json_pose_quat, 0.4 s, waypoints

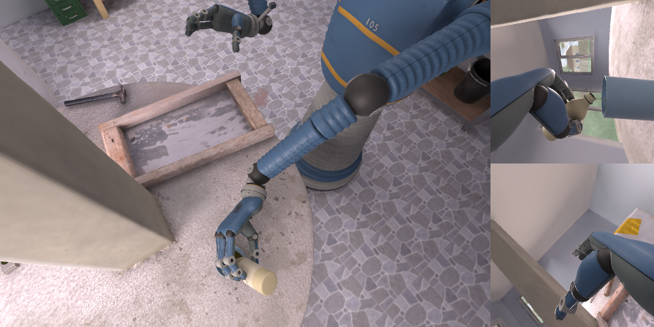R 618 -320 440, 76 63 17, 55 -76 34, 154, tips 26 -17 196, 37 167 199, 7 168 200, -22 168 194. L 966 402 220, 28 90 -33, -88 11 -47, 57, tips 28 -31 198, 37 -114 200, 7 -115 199, -22 -111 193. Camera 975 443 1100, -22 -35 -91, -83 55 -1
{"right": {"position": [0.618, -0.320, 0.440], "rotation": [0.127, -0.557, -0.321, -0.755], "gripper": 0.154, "thumb": [0.026, -0.017, 0.196], "index": [0.037, 0.167, 0.199], "middle": [0.007, 0.168, 0.200], "ring": [-0.022, 0.168, 0.194]}, "left": {"position": [0.966, 0.402, 0.220], "rotation": [0.540, -0.634, 0.512, 0.213], "gripper": 0.057, "thumb": [0.028, -0.031, 0.198], "index": [0.037, -0.114, 0.200], "middle": [0.007, -0.115, 0.199], "ring": [-0.022, -0.111, 0.193]}}

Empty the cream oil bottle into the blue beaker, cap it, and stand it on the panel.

{"right": {"position": [0.618, -0.321, 0.440], "rotation": [0.128, -0.557, -0.322, -0.755]}, "left": {"rotation": [0.540, -0.634, 0.512, 0.212], "gripper": 0.043, "thumb": [0.029, -0.062, 0.191], "index": [0.037, -0.096, 0.196], "middle": [0.007, -0.106, 0.197], "ring": [-0.022, -0.109, 0.193]}}
